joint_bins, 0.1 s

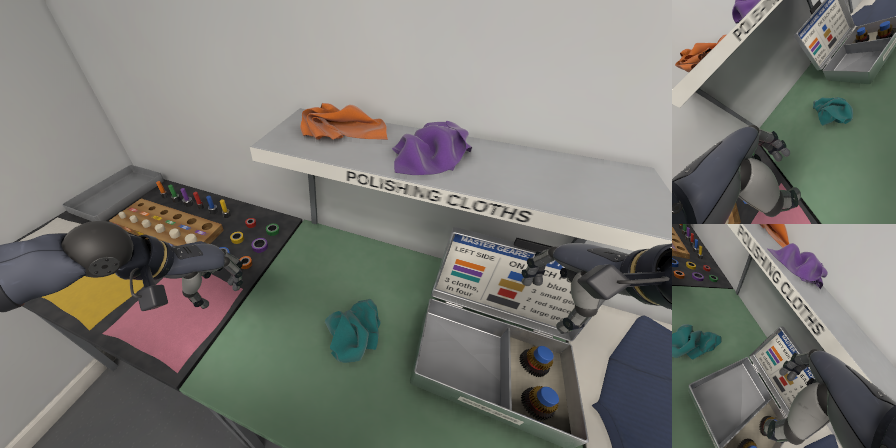R joints -2 65 20 144 64 -93 38, 380 -322 333, -1 0 -100, 100 5 -1, 65, tips 15 7 124, 24 86 125, 6 86 125, -10 40 66, -21 39 59. L joints 80 73 -92 124 75 -45 9, 455 224 242, 0 -1 -100, -71 70 -1, 46, tips 15 -16 124, 23 -77 126, 6 -78 125, -10 -40 66, -22 -40 59. Torso joints 804. Head 0 43. Camera 133 0 721, 73 0 -68, 0 -100 0

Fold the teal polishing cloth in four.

150 130 93 125 118 133 136 173 128 128 128 128 128 128 128 128 128 128 128 128 128 128 128 128 128 128 128 128 128 128 122 128 128 128 128 128 128 128 128 128 128 128 128 128 128 128 128 128 128
